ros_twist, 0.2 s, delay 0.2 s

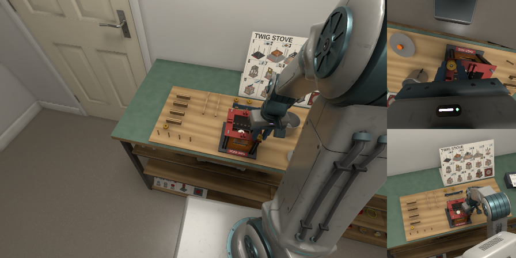R 405 6 144, 0 0 -100, -23 97 0, 24. Camera -5 165 710, 57 11 -81, 19 -98 0

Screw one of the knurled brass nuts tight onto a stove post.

twist: {linear: {x: 0.000, y: -0.001, z: 0.000}, angular: {x: 0.03, y: 0.01, z: -0.01}}
gripper: {position: 0.034}
